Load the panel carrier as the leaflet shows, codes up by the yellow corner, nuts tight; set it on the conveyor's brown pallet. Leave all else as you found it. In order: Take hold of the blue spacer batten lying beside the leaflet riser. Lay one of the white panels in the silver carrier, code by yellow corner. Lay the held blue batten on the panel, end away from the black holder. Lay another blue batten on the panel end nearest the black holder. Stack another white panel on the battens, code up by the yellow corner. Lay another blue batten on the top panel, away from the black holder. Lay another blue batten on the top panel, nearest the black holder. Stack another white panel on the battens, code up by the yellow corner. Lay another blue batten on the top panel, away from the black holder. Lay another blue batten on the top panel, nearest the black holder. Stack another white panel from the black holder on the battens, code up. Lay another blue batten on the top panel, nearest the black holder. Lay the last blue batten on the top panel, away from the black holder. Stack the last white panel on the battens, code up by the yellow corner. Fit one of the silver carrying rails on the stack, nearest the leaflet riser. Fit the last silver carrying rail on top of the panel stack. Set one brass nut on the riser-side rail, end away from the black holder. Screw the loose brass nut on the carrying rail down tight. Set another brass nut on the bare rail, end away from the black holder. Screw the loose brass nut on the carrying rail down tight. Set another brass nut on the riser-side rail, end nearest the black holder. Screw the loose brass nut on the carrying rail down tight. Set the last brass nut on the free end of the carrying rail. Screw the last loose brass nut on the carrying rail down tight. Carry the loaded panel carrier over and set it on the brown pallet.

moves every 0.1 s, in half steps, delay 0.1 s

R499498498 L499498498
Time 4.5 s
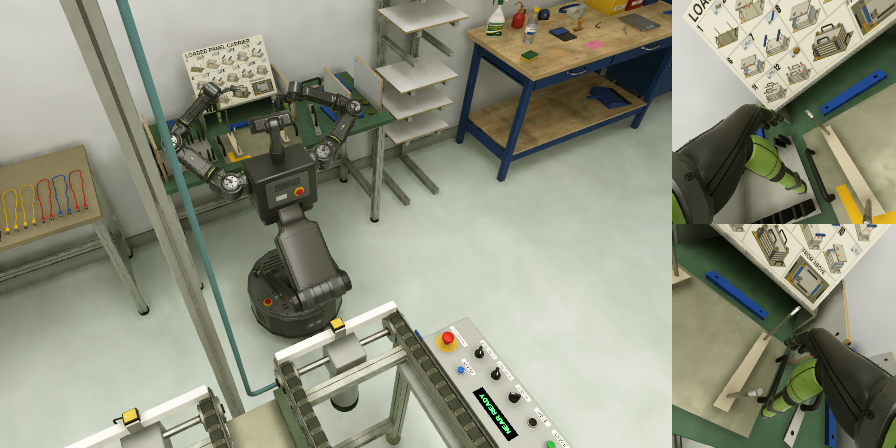C547 R432869787499600500454500589096t515488623i521606624m504606625r487607622l472604602e514852768 L350854765500600500545500411096t515512623i521394624m504394625r487393622l472396602e318838687

R499494498 L499494498
R501486497e500488500 L501486497e500488500
R501474497e502474499 L501474497e500476500
R499462498e500464500 L501462497e500466500
R499454498e496460502 L499454498e501460502
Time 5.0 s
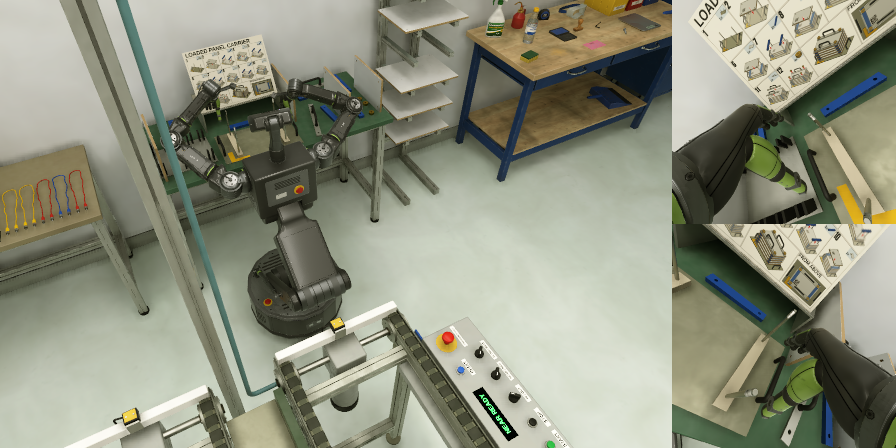C547 R432864787499600500454500589096t515488623i521606624m504606625r487607622l472604602e514847768 L350849765500600500545500411096t515512623i521394624m504394625r487393622l472396602e318833688

R500448496e496456502 L499448498e503454501
R501450497e498456501 L501450497e502454499
R499454498e500458500 L500454496e500458500
R499456498e500458500 L500458496e500460500
R499460498e500460500 L499460498e500462500
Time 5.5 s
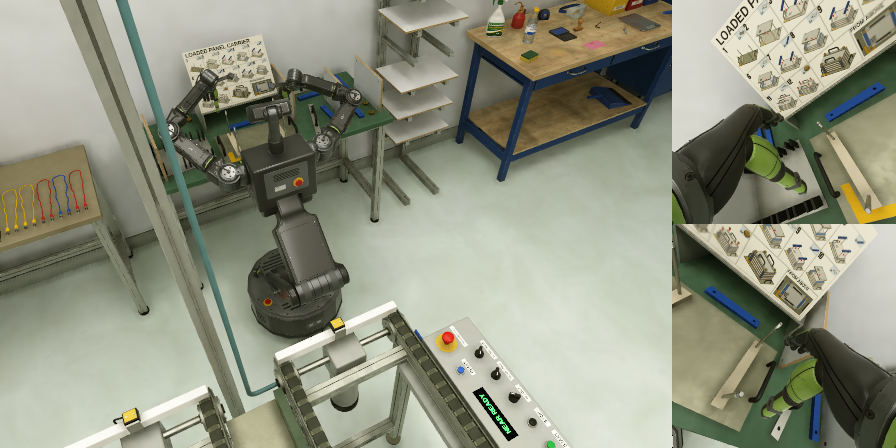C547 R432852787499600500454500589096t515488623i521606624m504606625r487607622l472604602e513835768 L350836765500600499545499411096t515512623i521394624m504394625r487393622l472396602e319821688

R501458497e500462500 L499458498e500462500
R501460497e500462500 L501460497e500462500
R501460497e500462500 L501460497e500462500
R498462496e500462500 L499462498e498464501
R498456496e498460501 L499456498e500460500
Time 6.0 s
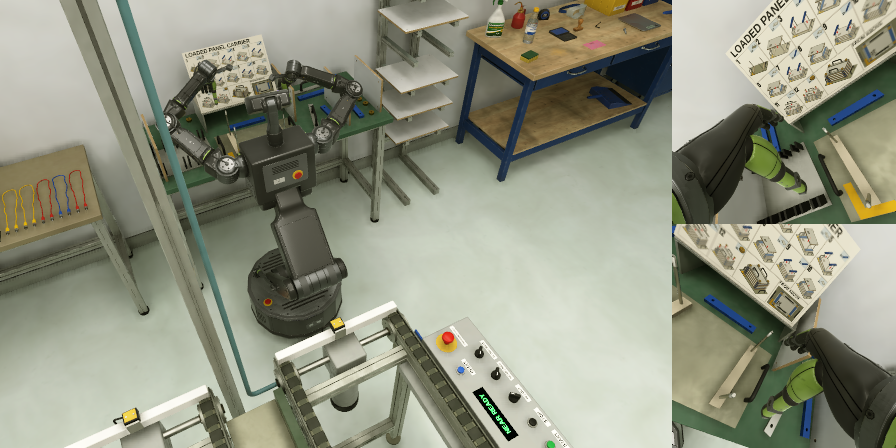C547 R432841787499600500454500589096t515488623i521606624m504606625r487607622l472604602e514824768 L350826765500600500545500411096t515512623i521394624m504394625r487393622l472396602e319810688

R499458498e498462501 L500458496e500460500
R501460497e500462500 L500460496e498462501
R501458497e500458500 L499458498e498460501
R499454498e500456500 L499456498e500456500
R499460498e500460500 L501460497e500460500
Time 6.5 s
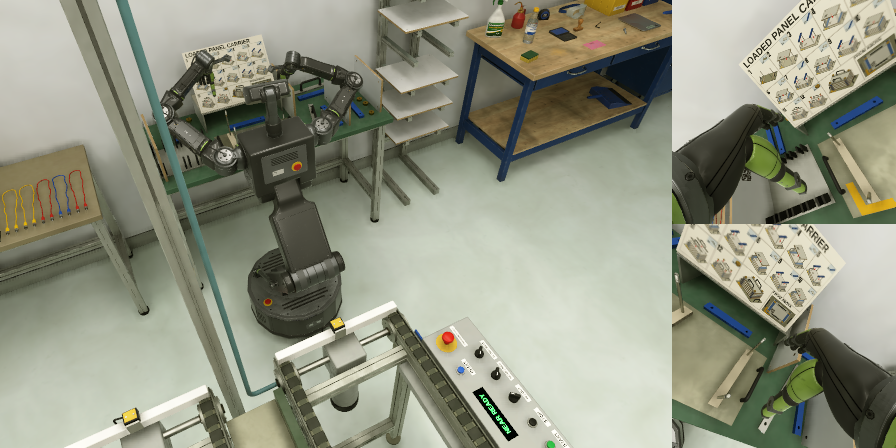C547 R432830787499600500454500589096t515488623i521606624m504606625r487607622l472604602e514813768 L350815765500600500545499411096t515512623i521394624m504394625r487393622l472396602e318799688

R500470496e502466499 L500470496e497466499
R500482496e502480499 L500482496e497480499
hold
L499498498
hold
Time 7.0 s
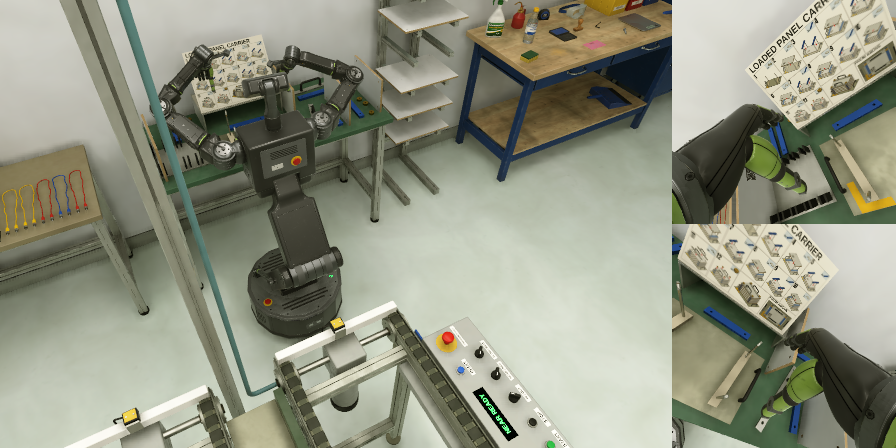C547 R432826787499600500454500589096t515488623i521606624m504606625r487607622l472604602e514808768 L350811765500600500545499411096t515512623i521394624m504394625r487393622l472396602e318794687

hold
hold
R492502475487496505500t500510501i500490501m500489500r500489500l500492504
R484508450470492510500t500512501i500488501m500488500r500488500l500491505
R479512433459492515500t500513501i500487500m500488500r500489500
R475510424453490517500t500512500i500489500m500488500r500488500l501493503
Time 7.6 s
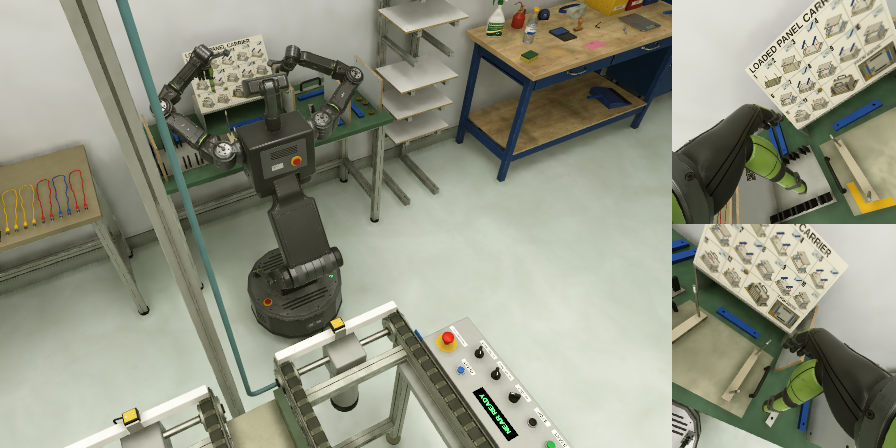C547 R429827779495599485451511586082t515498624i521595625m504596625r487596622l472597606e514810768 L350811765500600500545500411096t515512623i521394624m504394625r487393622l472396602e318794687

R472502423452492520500t500512500i500488500m500488500r500488500l501491503
R472494427451496522500t500511500i500494500m500488500r500488500l501490502
R474484431451500522500t500504500i500495500m500495500r500495500l500494501
R473476435451502522500t500503500i500496500m500496500r500496500l500496500
R475468443449504523500t500503500i500497500m500499500l500497500
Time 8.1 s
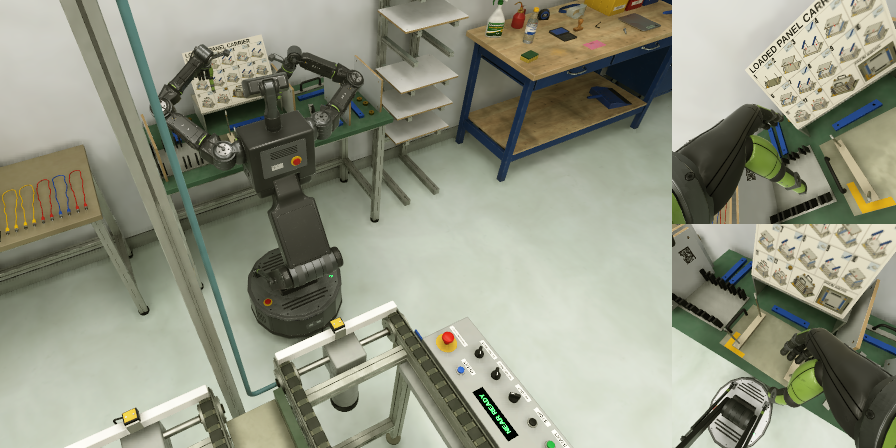C547 R422826758479579443443537573054t515512625i521582625m504581625r488581622l473585609e515815769 L350811765500600500545500411096t515512623i521394624m504394625r487393622l472396602e318794687

R476462452449508523500t501515498i500492499m500495499e507512497
R476454458450510521500t500504500i500497500m500498500
R478450463452512520500t500497500i500501500m500501500
R480448472452514520500
R482446482452514520500t500496500m500501500
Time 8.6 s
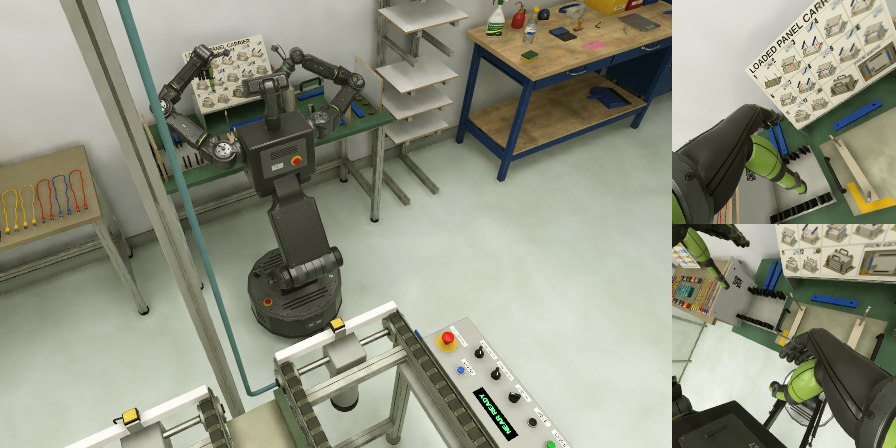C547 R415813746460540417439556556046t515517624i521578625m504579625r488580622l473582609e516819768 L350811765500600500545500411096t515512623i521394624m504394625r487393622l472396602e318794687

R483440490450516521500
R485440495451518518500
R486440502452518515500
R489440509450518516500
R491440519450518516500
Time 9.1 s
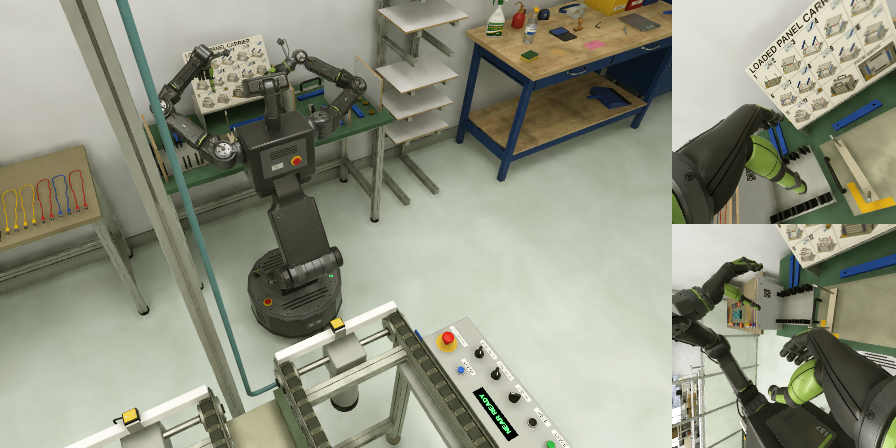C547 R410795745444492417436568537049t515515624i521579625m504579625r488580622l473582609e519822767 L350811765500600500545500411096t515512623i521394624m504394625r487393622l472396602e318794687

R493444525452518515500e513504495
R495444530451520514500
R497446534451520514500
R499452539451520514500
R502456547451520512500
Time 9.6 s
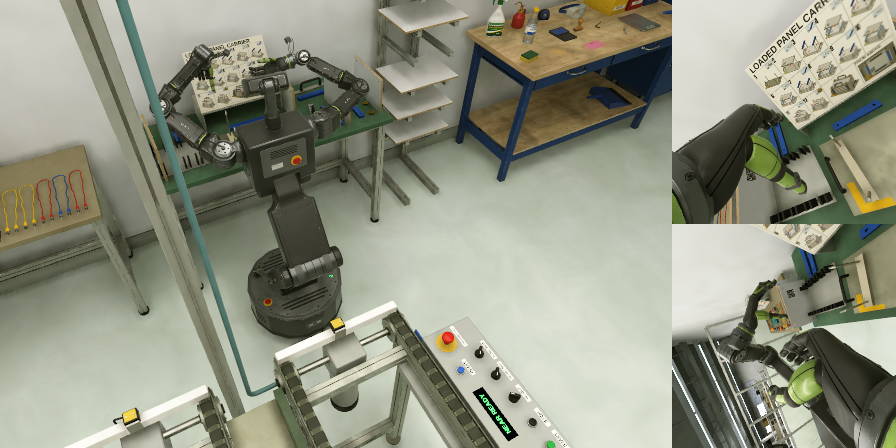C547 R408779755435451442432571516049t515515624i521579625m504579625r488580622l473582609e522823765 L350811765500600500545500411096t515512623i521394624m504394625r487393622l472396602e318794687

R505460550451520512500
R508462551451518512500
R509468554450518510500
R513474557450520510500
R515480559450520510500
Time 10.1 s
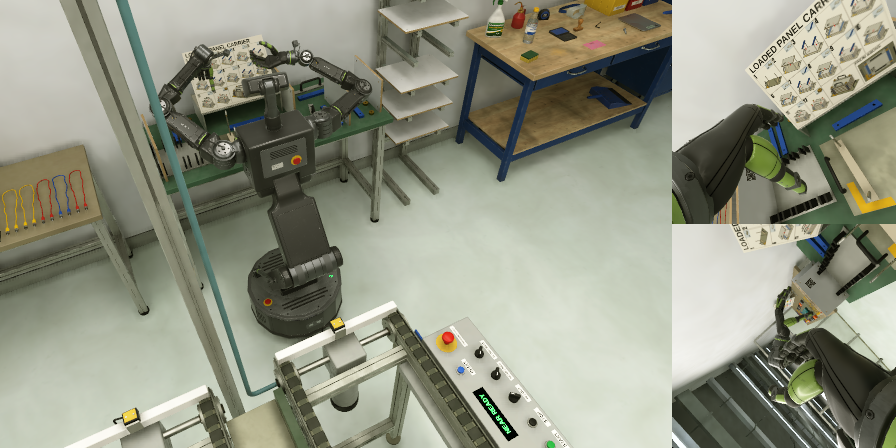C547 R410769772434426484426567495049t515515624i521579625m504579625r488580622l473582609e526821763 L350811765500600500545500411096t515512623i521394624m504394625r487393622l472396602e318794687

R515484559450518510500
R517490558449518508500
R519498557451518507500
R523504555449516508500
R523508555449516508500
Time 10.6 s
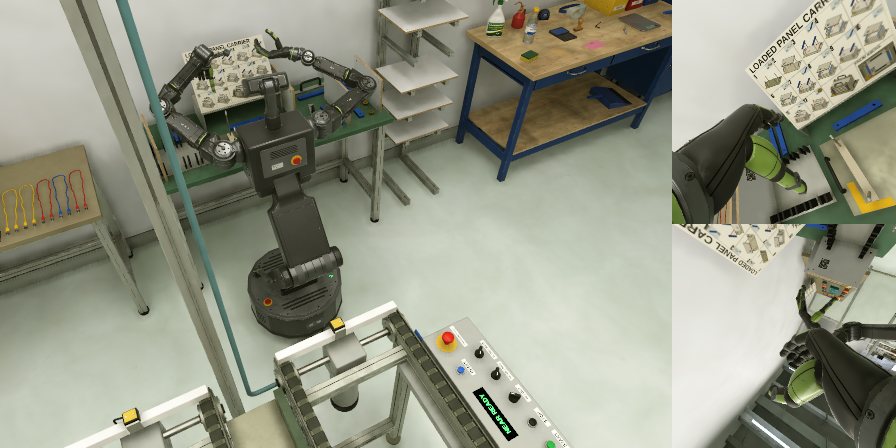C547 R415767790442425531419555480049t515515624i521579625m504579625r488580622l473582609e531813758 L350811765500600500545500411096t515512623i521394624m504394625r487393622l472396602e318794687

R524512553449516508500
R525516550449516508500
R525524546448516506500
R526530541448516506500
R526532537448516506500
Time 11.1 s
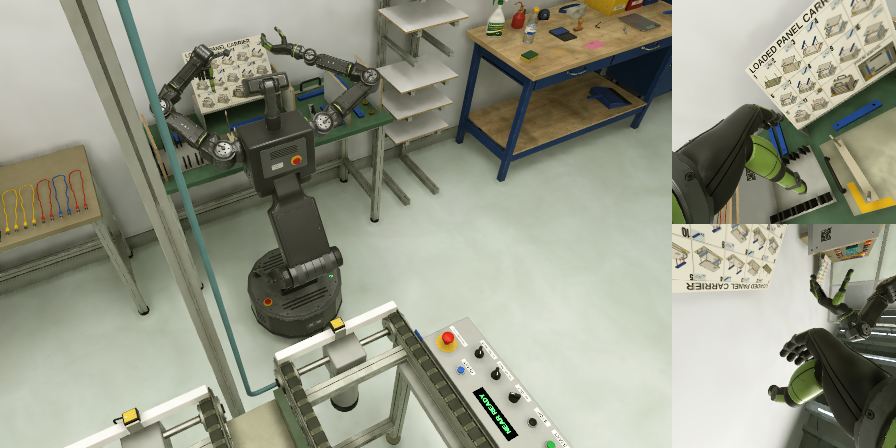C547 R422773807454446571412536470049t515515624i521579625m504579625r488580622l473582609e535798749 L350811765500600500545499411096t515512623i521394624m504394625r487393622l472396602e318794687

R527534534447516507500e499456472
R526538526448514506500e499460472
R525542518450512505500e501466476
R522534511455512506500e502480484
R518532508460510503500e502496495
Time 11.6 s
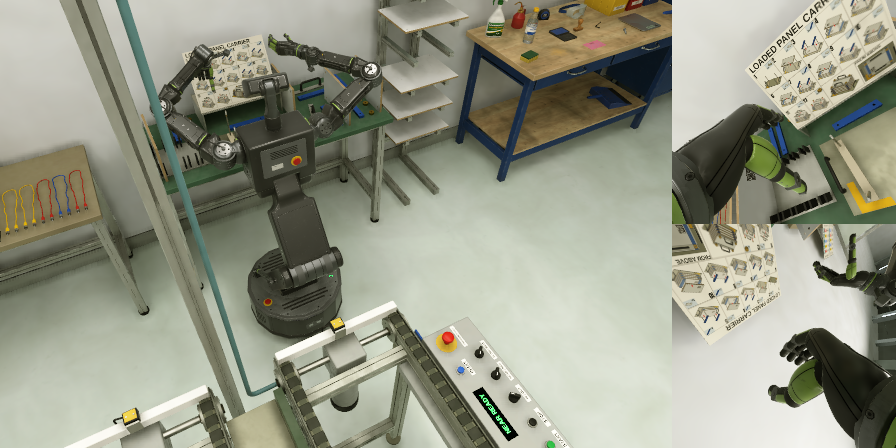C547 R430785816467484593406516470049t515515624i521579625m504579625r488580622l473582609e535789743 L350810765500600500545500411096t515512623i521394624m504394625r487393622l472396602e318794687

R518532506463510504500e504504498
R520536501458510504500e506504498
R523544493450510503500e507508497
R524546486448512504500e509518501
R524548479447512502500e509528507
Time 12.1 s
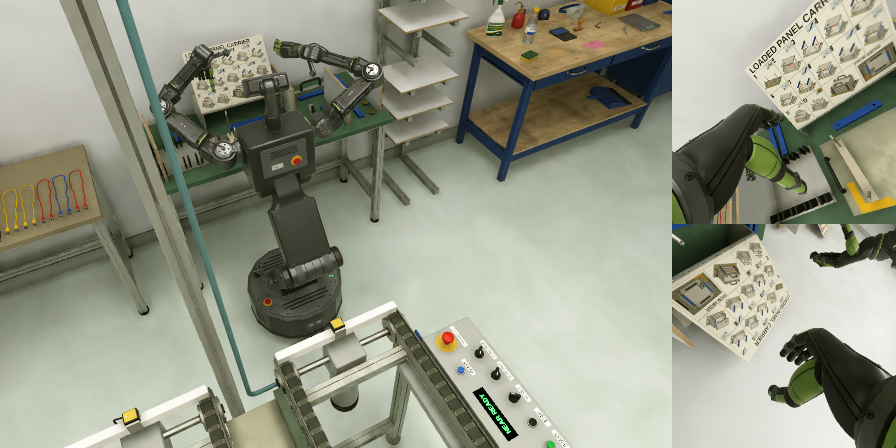C547 R436798816476522595403502475049t515515624i521579625m504579625r488580622l473582609e537792742 L350811765500600500545500411096t515512623i521394624m504394625r487393622l472396602e318794687

R523548471444510501500e508530510
R522544465444510501500e508528508
R521542457446510501500e506528508
R521540452447508498500e506528508
R523536445446506496500e505524507
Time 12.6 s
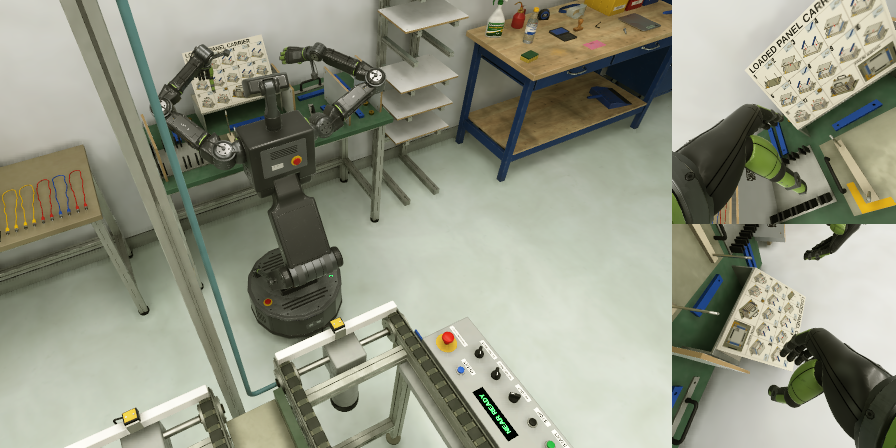C547 R443812807484566574401491487049t515515624i521579625m504579625r488580622l473582609e540800744 L350811765500600500545500411096t515512623i521394624m504394625r487393622l472396602e318794687

R523532436445506497500e504522505
R524526432446506494500e502520506
R527522428447504492500
R529516423446502490500
R531508418448502489500
